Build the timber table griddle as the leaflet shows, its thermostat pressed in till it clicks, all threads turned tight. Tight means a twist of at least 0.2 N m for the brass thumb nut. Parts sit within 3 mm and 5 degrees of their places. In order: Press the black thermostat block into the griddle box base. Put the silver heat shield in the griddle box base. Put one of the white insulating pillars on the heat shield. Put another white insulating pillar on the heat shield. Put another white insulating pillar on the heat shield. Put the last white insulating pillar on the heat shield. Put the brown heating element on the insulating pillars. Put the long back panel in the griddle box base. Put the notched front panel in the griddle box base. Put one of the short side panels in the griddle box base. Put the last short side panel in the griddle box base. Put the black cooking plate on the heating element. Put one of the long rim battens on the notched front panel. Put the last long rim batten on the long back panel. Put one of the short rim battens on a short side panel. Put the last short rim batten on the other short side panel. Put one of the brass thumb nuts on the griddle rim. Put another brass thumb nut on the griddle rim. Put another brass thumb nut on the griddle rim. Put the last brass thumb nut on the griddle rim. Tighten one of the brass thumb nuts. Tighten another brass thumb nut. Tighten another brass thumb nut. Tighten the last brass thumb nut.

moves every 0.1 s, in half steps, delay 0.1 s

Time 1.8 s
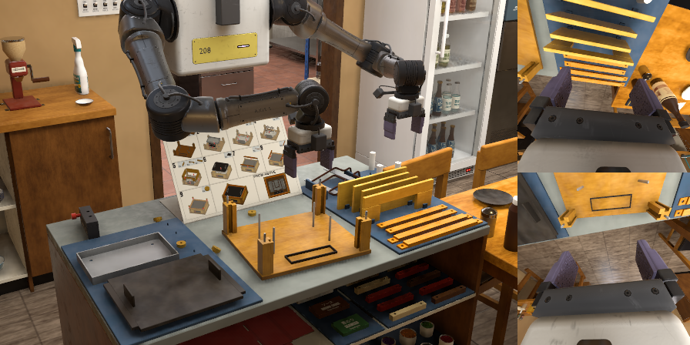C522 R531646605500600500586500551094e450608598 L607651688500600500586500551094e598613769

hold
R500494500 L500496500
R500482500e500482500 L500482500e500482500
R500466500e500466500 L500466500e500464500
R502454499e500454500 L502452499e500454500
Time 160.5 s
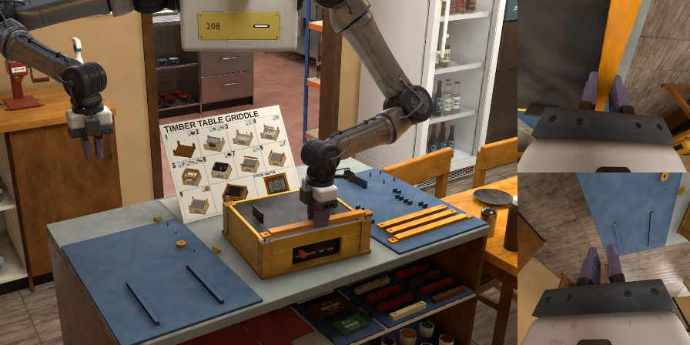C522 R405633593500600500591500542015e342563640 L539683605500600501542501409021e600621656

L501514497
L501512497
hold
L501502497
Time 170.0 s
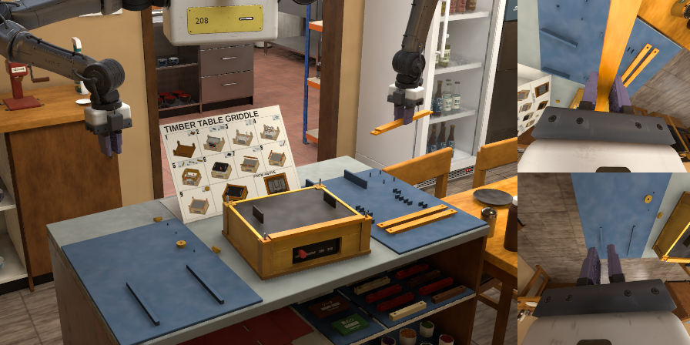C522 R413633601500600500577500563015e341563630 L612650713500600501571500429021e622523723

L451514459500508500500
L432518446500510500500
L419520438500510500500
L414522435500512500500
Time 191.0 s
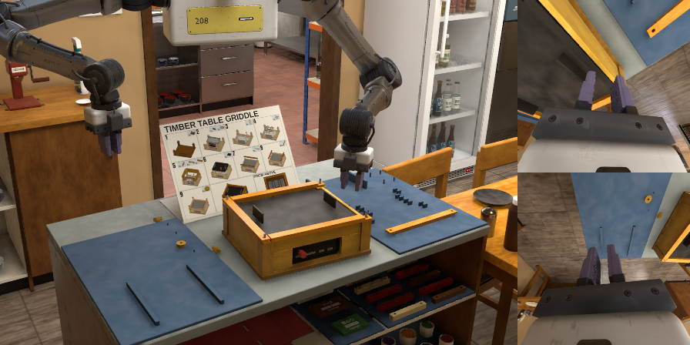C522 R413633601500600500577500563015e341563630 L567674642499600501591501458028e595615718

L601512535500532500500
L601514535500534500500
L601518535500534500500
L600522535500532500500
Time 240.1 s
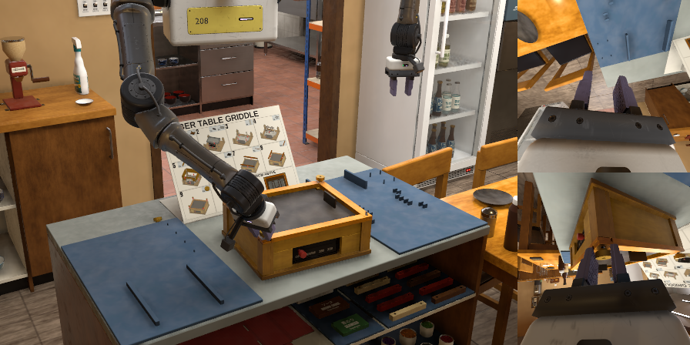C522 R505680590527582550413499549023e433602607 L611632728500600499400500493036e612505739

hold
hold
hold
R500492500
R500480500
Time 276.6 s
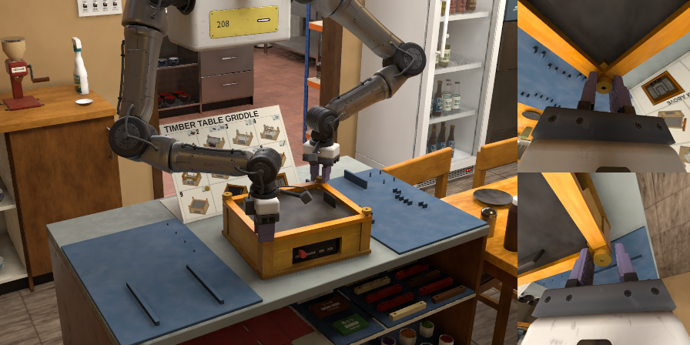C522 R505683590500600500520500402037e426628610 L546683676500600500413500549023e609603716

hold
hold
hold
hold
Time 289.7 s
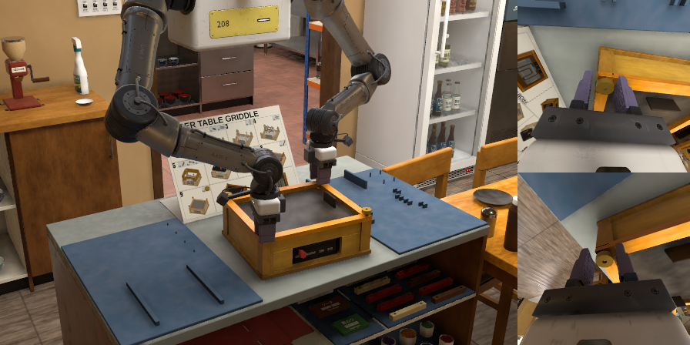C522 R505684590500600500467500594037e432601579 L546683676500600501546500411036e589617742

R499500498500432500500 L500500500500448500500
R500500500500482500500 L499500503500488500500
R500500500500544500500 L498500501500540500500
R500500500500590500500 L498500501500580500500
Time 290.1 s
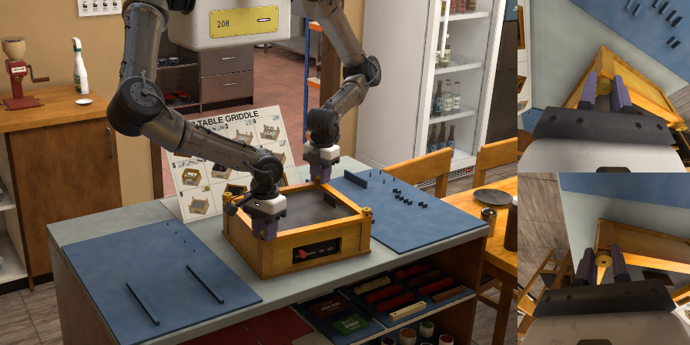C522 R505684590500600500426500567025e435597575 L546683676500600501576500435023e584619746

R500500500500610500500 L498500501500598500500
R499500498500612500500e484528522 L496500501500602500500
R499500498500612500500 L496500501500602500500
R499500498500614500500 L496500501501600502500
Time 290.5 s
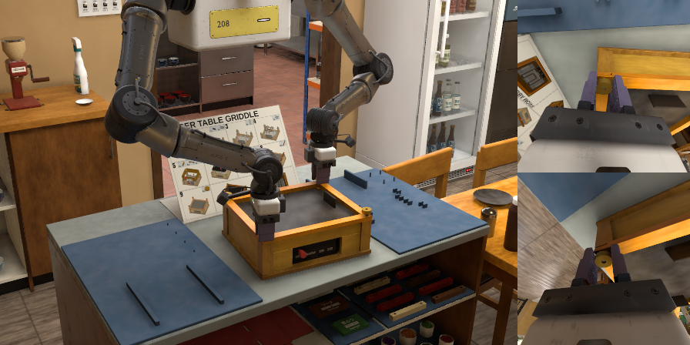C522 R505684590500600500490500599025e431603580 L546683676501600500521500402023e592616739

R499500498500614500500 L497500503501602502500
R499500498500614500500e486530528 L497500503501602502500
R499500498500614500500 L497500503501600502500
R499500498500612500500 L497500503503600501500
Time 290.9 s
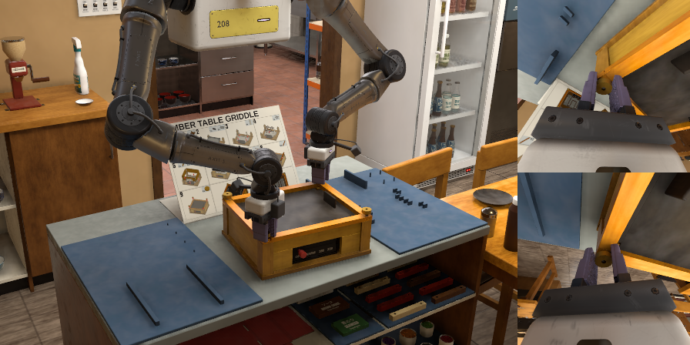C522 R505684590500600500567500575025e428610586 L546683676501600500449500414023e599612732

R499500498499612498500e490528533 L497500503503602501500
R499500498499614498500 L497500503502602499500
R499500498500614500500 L497500503500600500500
R499500498500614500500 L497500505503600501500
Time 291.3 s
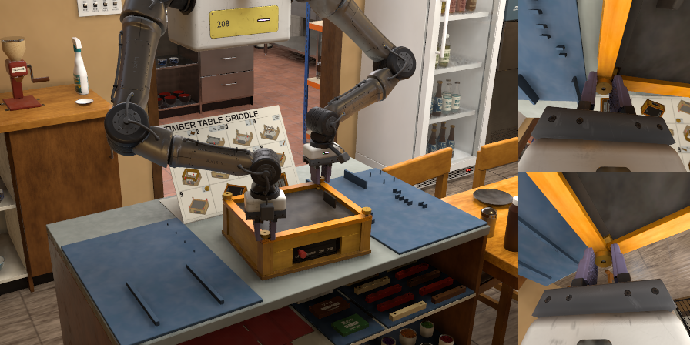C522 R505684590500600500600500501025e426616593 L546683675501600500405500470023e605608724

R499500498500612500500e496530541 L497502505503602501500
R499500498500612500500 L499502504502602499500
R497500499498612501500 L499502504502600499500
R497500499498606501511e503528543 L499502503502594499513e518476446
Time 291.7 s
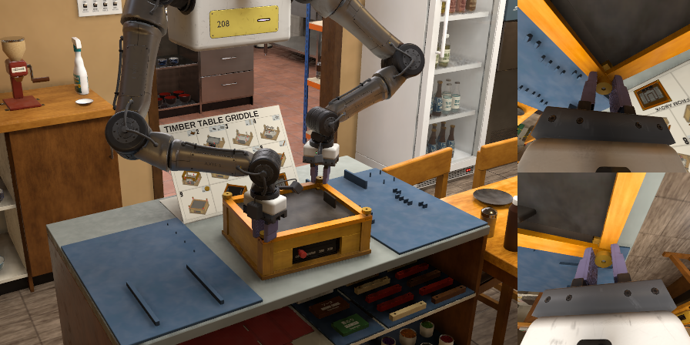C522 R505684590500600500569500427025e425623603 L546683675500600500409500542023e609604716

R497500499500566500500 L499502504502558499500
hold
hold
L501500496500498500500
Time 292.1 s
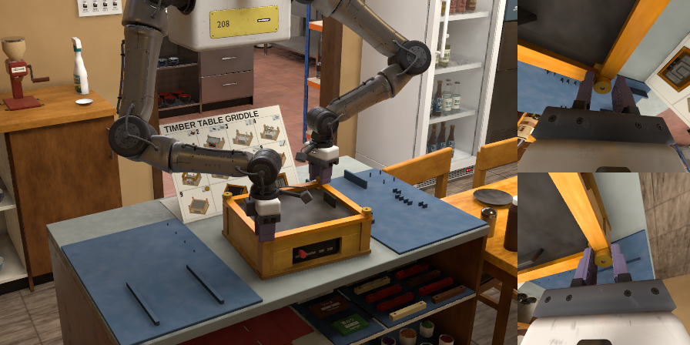C522 R505684590500600500525500403031e426627609 L546684677500600500436500577036e611601709

hold
hold
hold
hold
R502500499500454500500 L500500500500460500500
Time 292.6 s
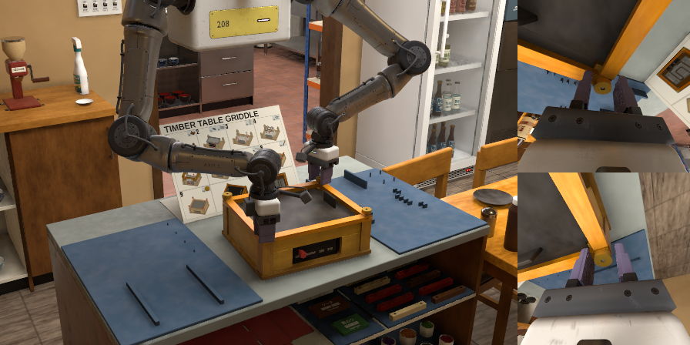C522 R505684590500600500526500403036e426627608 L546684676500600500435500576036e611601709

R502500499500408500500 L500500500500418500500
R499500498500388500500e496468449 L500500500500400500500
R498500501500386500500 L500500500499400498500
R498500501500386500500 L500500500499400498500
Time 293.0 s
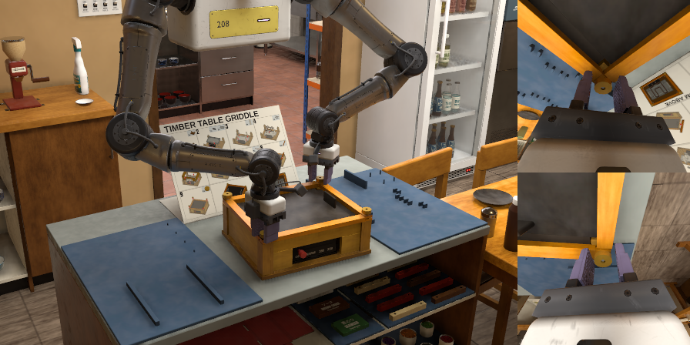C522 R505684590500600500571500430036e425623602 L546684676500600500408500538036e609603715

R500500500500388500500e505466456 L500500500500400500500
R500500500500388500500 L500500500500400500500
R499500498500386500500 L500500500499400498500
R500502500500386500500 L500500500499400498500
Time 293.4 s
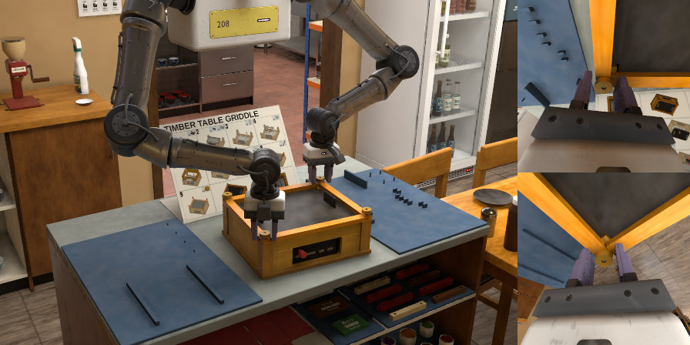C522 R505684590500600500599500516036e426614591 L546683676500600501409500458036e604608725

R500500500500388500500e513466462 L500500500500400500500
R500500500501388502500 L500500500498400501500
R500500500501386502500 L498500501499400498500
R501500502500386500500 L501500502499400498500
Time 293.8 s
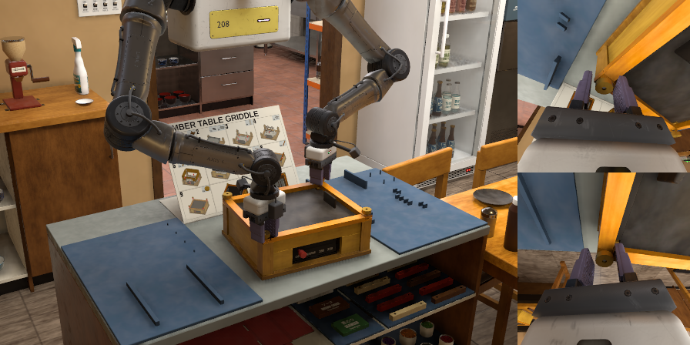C522 R505684589500600500563500577036e428609585 L546683676500600500453500412036e600611731

R500500500500388500500 L500500500500400500500
R500500500500388500500e519466473 L500500500500400500500
R500500500500388500464 L499500498500400500464
R500500500500386500500 L497500499499400498500
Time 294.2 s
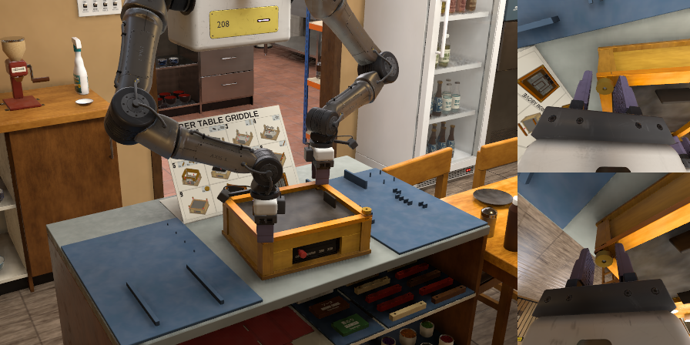C522 R505684590500600500486500599036e432603580 L546683676500600501525501403036e594615738

R501500502500394500500 L498500501499406498500
R500500500500434500500 L501500502500440500500
R499500498500482500500 L500500500500484500500
R500500500500542500500e495508504 L499500503500540500500
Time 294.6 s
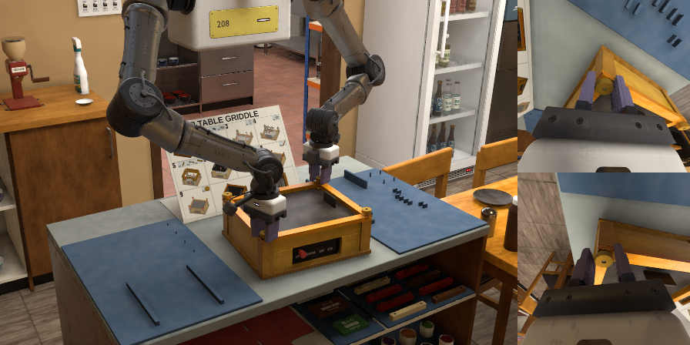C522 R505684590500600500425500567028e435597576 L546683676500600500577500436025e586618744

R500500500500588500500 L499500503500580500500
R500500500500610500500 L498500501501598502500
R500500500500614500500 L496500501501602502500
R502500499500614500500e485528526 L496500501500604500500
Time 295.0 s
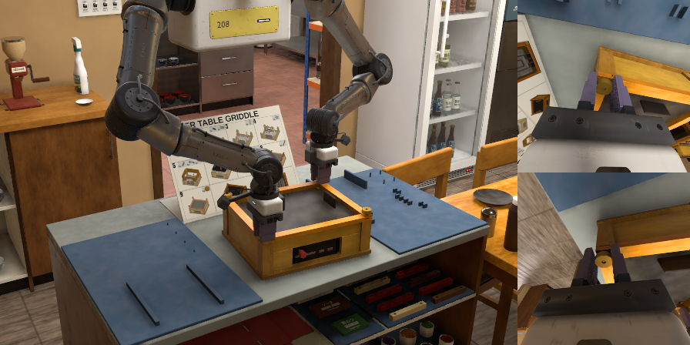C522 R505684590500600500467500595025e432601578 L546683676501600500541500409023e592616740

R502500499500614500500 L497500503500604500500
R499500498500614500500 L499500503503604501500
R497502499500614500500 L499500503503604501500
R497502499500614500500e486530528 L499500503500604500500
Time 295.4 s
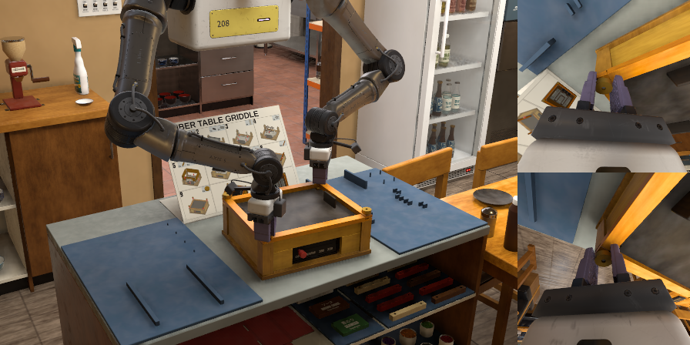C522 R505684590500600500548500588024e429608584 L546683676500600500469500405025e599612732

R498502501500614500500 L501500502500604500500
R499502498500616500500 L502500499500602500500
R499502498500616500500 L502500499500602500500
R500502500500616500500e493530538 L500500500502602499500
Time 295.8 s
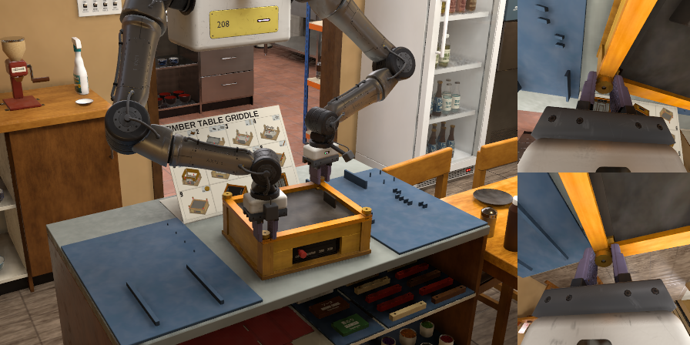C522 R505684590500600500597500525026e427614591 L546683676500600500413500451025e605608725

R499502503500616500500 L500500500502602499500
R500500500500616500500 L499500498501602502500
R500500500500614500500e498532545 L497500499501602502500
R500502500498614501500 L498500501500602500500
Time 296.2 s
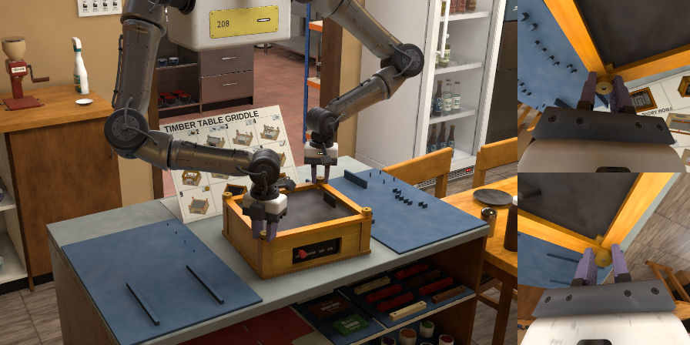C522 R505684590500600501583501445026e425621600 L546684676500600500402500522025e609604716

R500502500497608499500 L497500499500596500500
R502502499497570499500e503518528 L498500501501562502500
R500502500500528500500
hold
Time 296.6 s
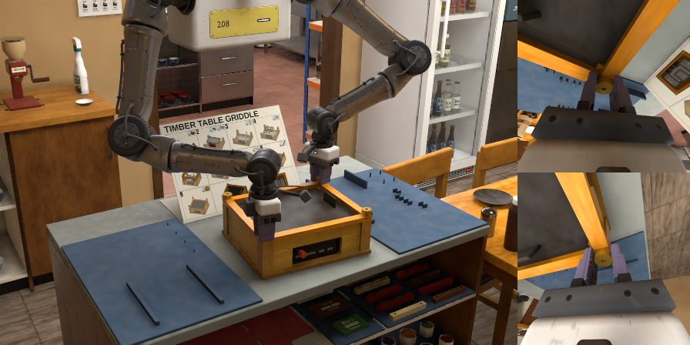C522 R505684590500600500528500404026e426627608 L546684676500600500434500575024e612600708

hold
R502502499500500500511 L496500501500502500513
hold
hold
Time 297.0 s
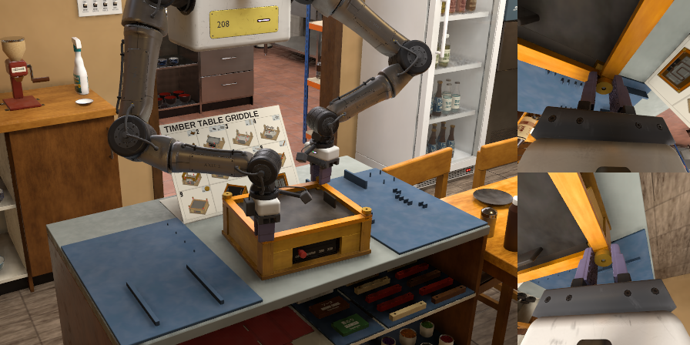C522 R505684590500600500526500403025e426627608 L546684676500600500435500576023e612600708

hold
hold
hold
R499494504 L501494502
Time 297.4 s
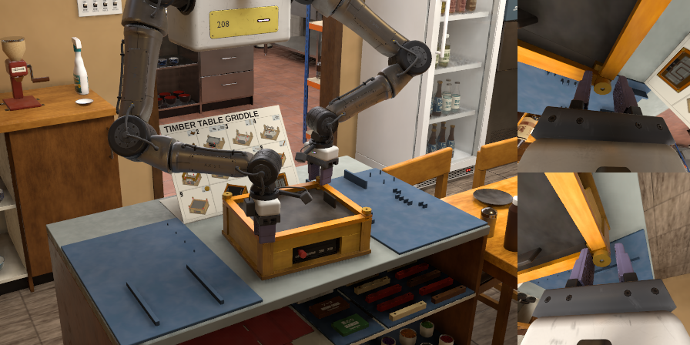C522 R505684589500600500525500403036e426627608 L546684676500600500436500577036e611600708

R499484504 L501482502
R501474502 L501472497500498500500
R500470500 L504472492500496500500
R495466510500494500500 L509472482500490500500
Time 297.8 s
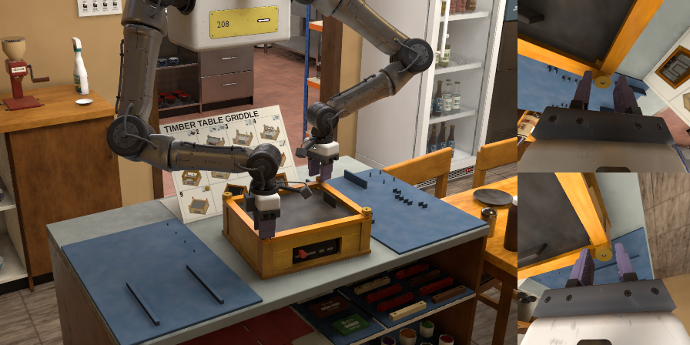C522 R505680590500600500526500403036e425626608 L546679676500600500435500576036e612599708

R488460527500488500500 L515472468500482500500
R478458549500482500503 L521472453500474500500
R468464571500474500500e458496507 L526478443502468499500
R461476586500468500500e455496510 L528484438502466499500
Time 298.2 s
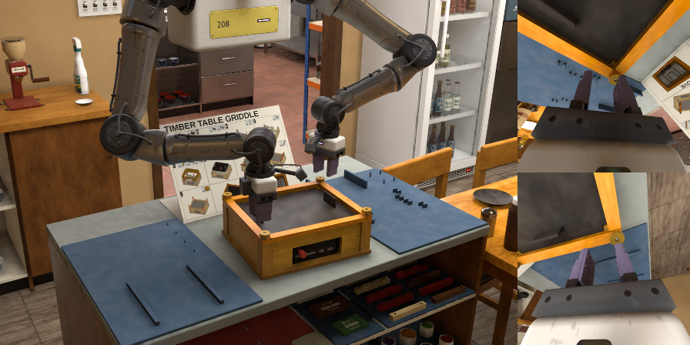C522 R500671600500600500538500408039e419625608 L551673667500600500422500563036e615596706

R456488592500466500500e455498517 L529488434500466500500
R457494594500466500500e458500520 L531490433498464501500
R457498596501466502500e462500521 L529492434500464500500
R459500595501466502500e467500521 L530492436500464500500
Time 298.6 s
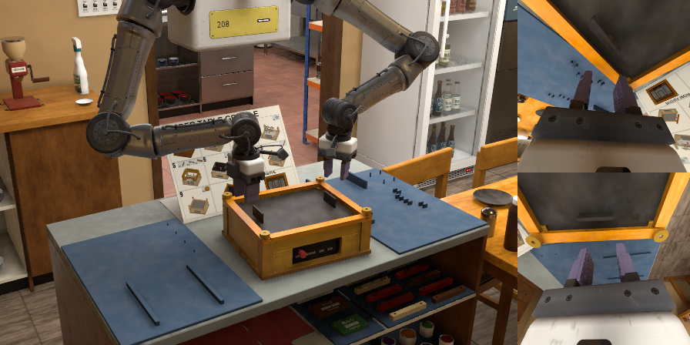C522 R492669617500600499557499418039e411625611 L556671654500600500410500544036e615594703

R457502594500466500500e469500522 L530494436500464500500
R460506591502468499500e472502524 L530494436500464500500
R462510584503470501500e476502524 L529496434500466500500
R469512567501476502500e483502520 L531496433500466500500
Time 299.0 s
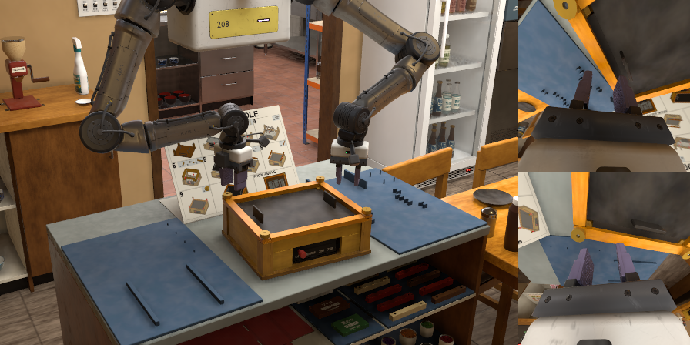C522 R483669636500600500575500434039e405625615 L562670641499600501402499519036e614594697

R481516544500484500500 L532498435500464500500
R490514522500492500500 L528500438499466498500
L525502441497468499500
L521508453498474501500
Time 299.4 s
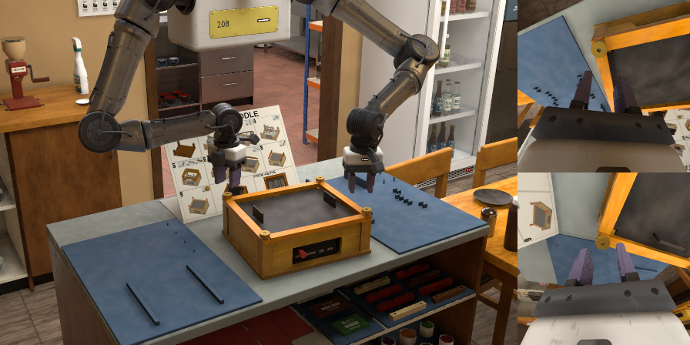C522 R480672645500600500582500443039e402626619 L569670626499600500400499490036e611595690

L515512470500484500500
L508510485500492500500
L502506493
hold
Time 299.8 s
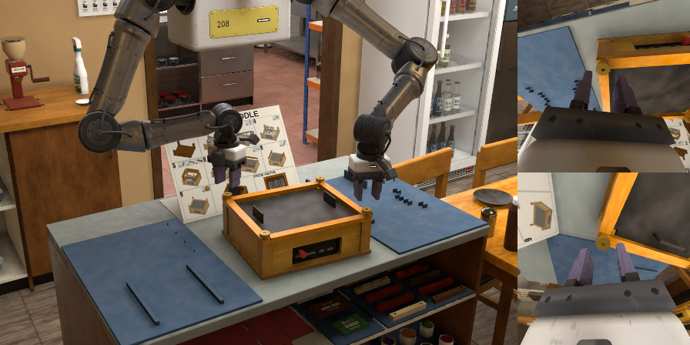C522 R480672645500600500582500442039e402626619 L571672621499600500402499482036e610596687

hold
hold
hold
R498512501500500500497 L502510499499500498500
R497524499 L502522499
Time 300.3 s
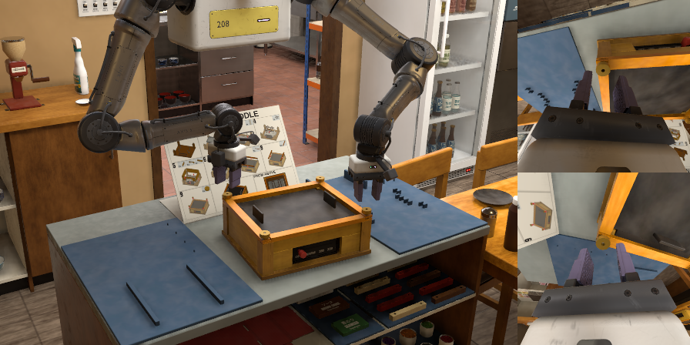C522 R480672645500600500582500442039e402626619 L571672621499600500402499482036e610596687

R496536499 L500536500
R498540501 L500542500
R500536500 L500536500
R500524500 L502524499
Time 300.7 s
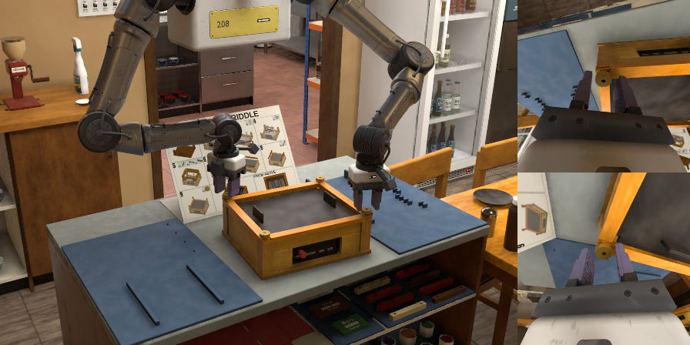C522 R479680645500600500582500442036e402626620 L571680621500600500402500482036e608599686

R500512500501500497500 L500512500
hold
hold
hold
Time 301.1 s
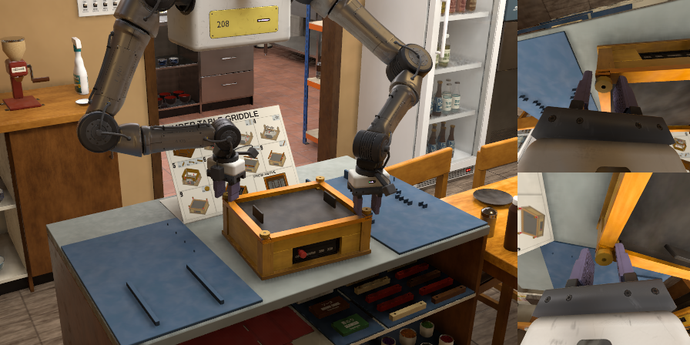C522 R479682645501600500582500442036e401626621 L571682621500600500402500482036e606601686

R502500499500458500500e515492468 L502500499500454500500
R500500500500416500500 L500500500500408500500
R501500496498398501500 L499500498499388498500
R500500500500398500500e532480441 L500500500499386498500
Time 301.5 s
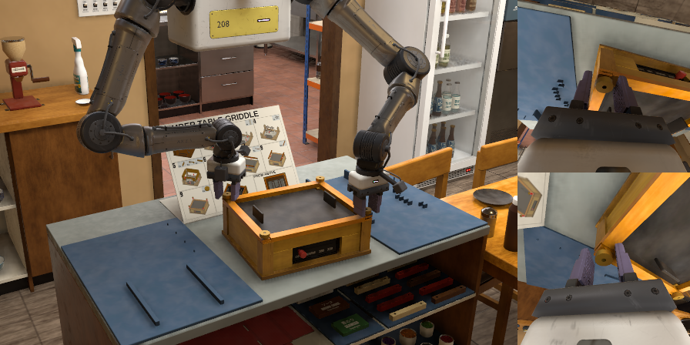C522 R479682644501600500598499478036e403625615 L572682621500600500418500443036e605603688

R500500500500398500500 L501502502500386500500
R499500498500398500500e536476442 L500500500500386500500
R500500500500400500500 L500500500500388500500
R500500500500400500500 L500500500500388500500
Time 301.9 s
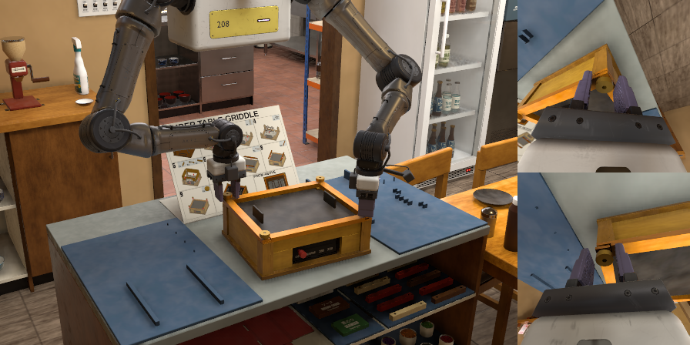C522 R479682644501600500586500550036e410620603 L571682621500600500487500401036e601609692

R501500502500398500500e543474452 L500500500500386500500
R500498500500398500500 L498500501499386498500
R502498499500398500500 L500500500499386498500
R501500502500400500500e555472457 L500500500500388500500
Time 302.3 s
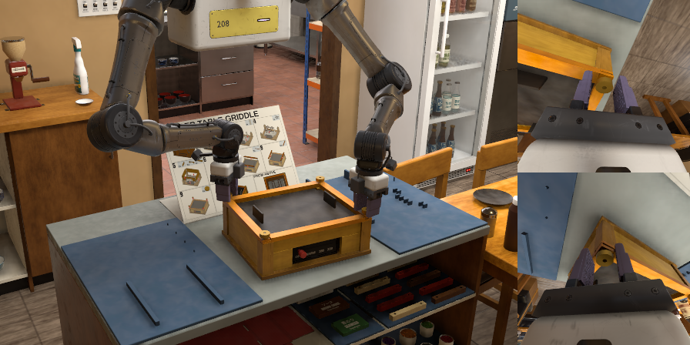C522 R479682644501600500529500596036e419615593 L572682621501600500564500423036e595615696

R500500500500400500500 L500502500500388500500
R501500497500398500500 L502500499499388498500
R500500500500398500500e565466466 L497500499499388498500
R499500503498400501500e550476478 L498500501500388500500
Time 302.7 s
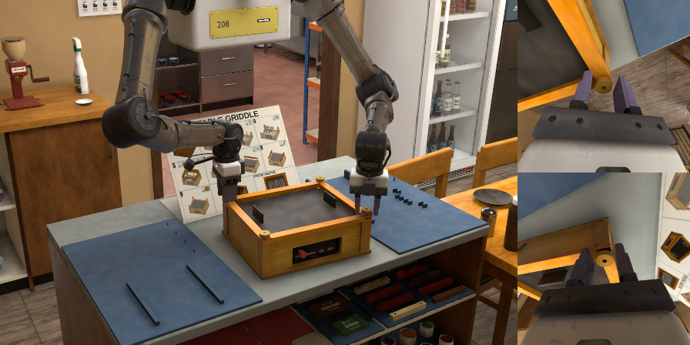C522 R479682644501600500456500590036e430609585 L572682621501600501600499496036e588622700

R500498500498400501500e520490491 L500500500498386501500
R498500501500398500464e502498499 L500500500499386498464
R500500500500398500500e500498500 L498502501499388498500
R500500500500406500500e508496498 L499500498499396498500
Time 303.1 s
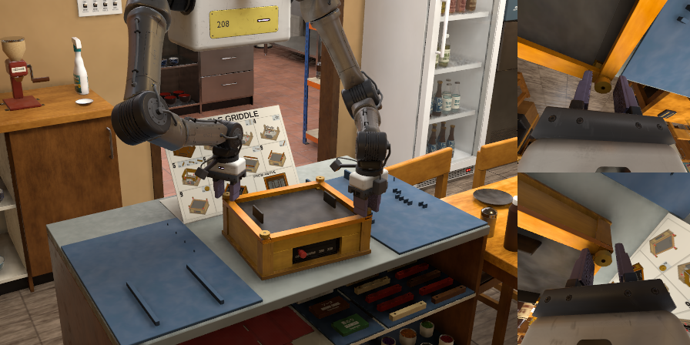C522 R479682644500600500404500528036e437605582 L571682621500600500563500578036e574630702

R501500502500440500500 L501500502500432500500
R500500500500484500500e492504502 L500500500500482500500
R500500500500538500500 L503500501500542500500
R500500500500582500500 L503500501500590500500
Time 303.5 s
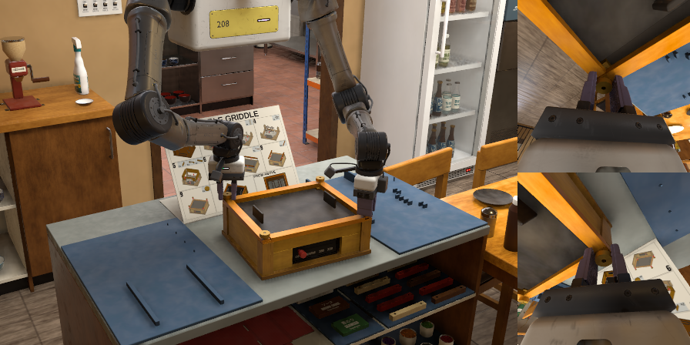C522 R479682645500600500400500506025e437605581 L571682621500600500542500591024e570632702

R500500500500600500500 L503500501500610500500
R500500500500604500500 L502500499500614500500
R500500500500604500500 L500500500500616500500
R500500500502604499500 L500502500500616500500
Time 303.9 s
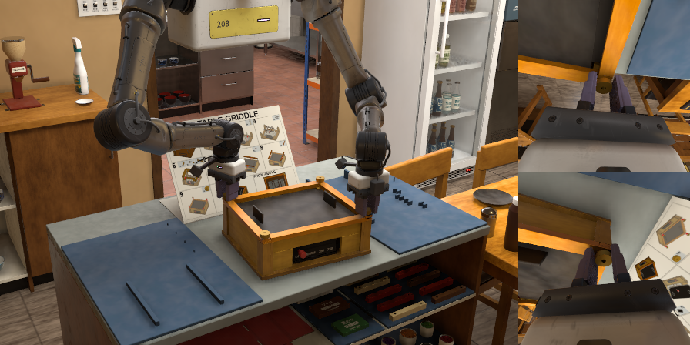C522 R479682645501600500429501570025e424612589 L571682621500600500593500536024e580627702

R499500498502604499500 L500502500500616500500
R499500498500602500500e458524545 L500502500500614500500
R499500498501602502500 L500502500502614499500
R499500498503602501500 L498502501502612499500
